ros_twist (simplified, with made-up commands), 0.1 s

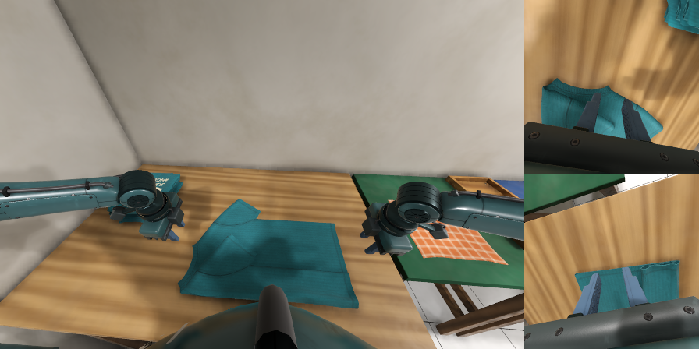R 387 -275 891, 17 0 -98, -98 1 -17, 34. L 396 268 891, 18 -1 -98, 98 -2 18, 34. Base. Head 3 39. Camera 115 4 1343, 78 4 -63, 5 -100 0

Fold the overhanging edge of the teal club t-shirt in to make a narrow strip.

right_twist: {linear: {x: 0.040, y: 0.012, z: -0.020}, angular: {x: 0.00, y: 0.09, z: 0.00}}
right_gripper: {position: 0.034}
left_twist: {linear: {x: 0.073, y: -0.047, z: -0.022}, angular: {x: 0.00, y: 0.09, z: 0.00}}
left_gripper: {position: 0.034}
cmd_vel: {linear: {x: 0.000, y: 0.000}, angular: {z: 0.00}}
head: {pan: 0.00, tilt: 0.00}
